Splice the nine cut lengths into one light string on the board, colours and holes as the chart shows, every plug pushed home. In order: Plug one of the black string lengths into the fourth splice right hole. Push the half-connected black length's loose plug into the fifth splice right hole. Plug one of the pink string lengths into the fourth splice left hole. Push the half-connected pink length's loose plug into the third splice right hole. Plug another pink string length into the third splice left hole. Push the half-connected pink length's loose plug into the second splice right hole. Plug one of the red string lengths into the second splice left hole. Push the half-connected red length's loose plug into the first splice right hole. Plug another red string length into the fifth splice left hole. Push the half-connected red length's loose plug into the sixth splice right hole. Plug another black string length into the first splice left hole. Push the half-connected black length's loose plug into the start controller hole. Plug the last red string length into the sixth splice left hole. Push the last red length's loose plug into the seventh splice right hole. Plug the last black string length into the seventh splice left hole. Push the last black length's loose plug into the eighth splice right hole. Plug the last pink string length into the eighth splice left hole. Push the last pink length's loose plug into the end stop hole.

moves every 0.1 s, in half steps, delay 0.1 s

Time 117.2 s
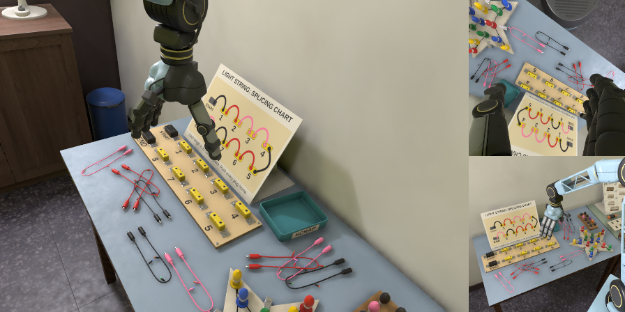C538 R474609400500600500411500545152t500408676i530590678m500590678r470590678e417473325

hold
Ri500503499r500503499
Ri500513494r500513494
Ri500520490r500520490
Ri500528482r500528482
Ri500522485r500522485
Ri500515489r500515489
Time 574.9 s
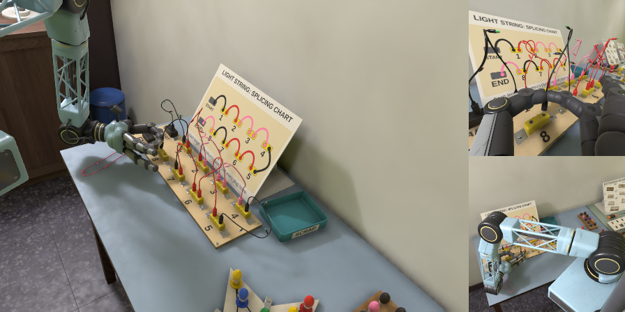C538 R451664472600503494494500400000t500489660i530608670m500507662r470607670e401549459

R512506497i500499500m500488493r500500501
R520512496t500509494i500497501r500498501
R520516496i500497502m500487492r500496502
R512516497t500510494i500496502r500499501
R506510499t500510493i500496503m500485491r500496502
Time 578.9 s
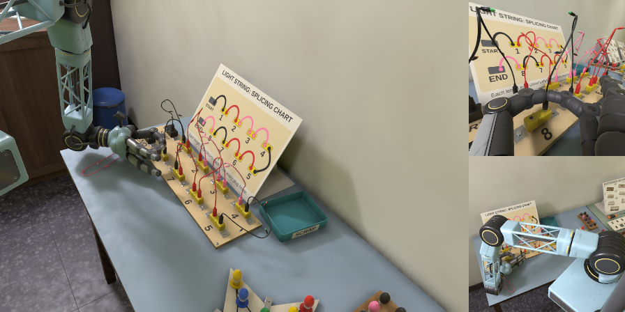C538 R453670472600502494494500400000t500489660i530605671m500507662r470604671e401555458

R496516499i500495502r500494504
R496516499t500520485i500493503r500494503
R496514501i500494503r500494503
R498516498
R500500500500500500500
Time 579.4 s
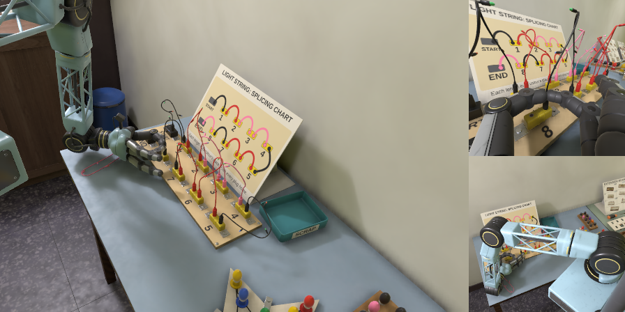C538 R453671473600502494494500400000t500489660i530597675m500508663r470597675e401556458

R498500500498500502500
hold
hold
hold
hold
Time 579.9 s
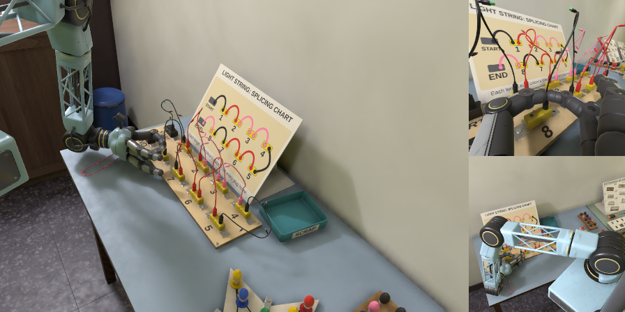C538 R453671473600502494494500400000t500489660i530596676m500508663r470596676e401556458

Ri500499501r500499501
R498502498t500517487i500503499m500474479r500503499
Rt500505493i500515492m500489489r500515492
Rt500493498i500520488m500506496r500524485
Rt500489498i500520488m500512498r500521486
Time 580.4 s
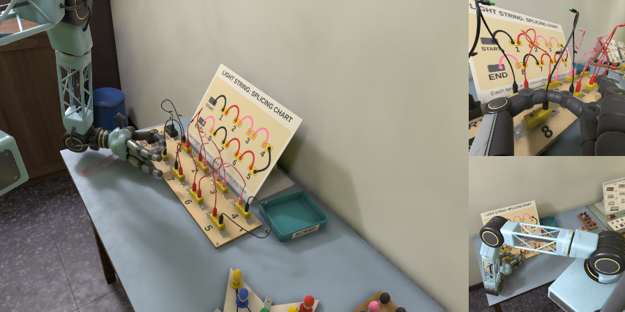C538 R453671473600502494494500400000t500489659i530603672m500508662r470603672e401556458

Rt500488499i500516489m500513499r500515488
Rt500492500i500511491r500509493
Rt500497500m500503500
hold
Rt500501500i500505496
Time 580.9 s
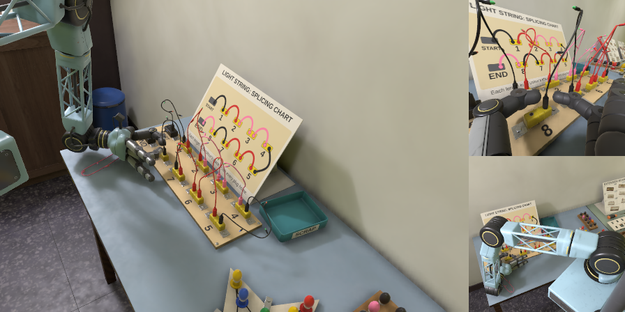C538 R453671473600503494494500400019t500478658i530621660m500520660r470625657e401556458

Ri500505496
R498498498
R494494499i500501499
R486490501
R480486500
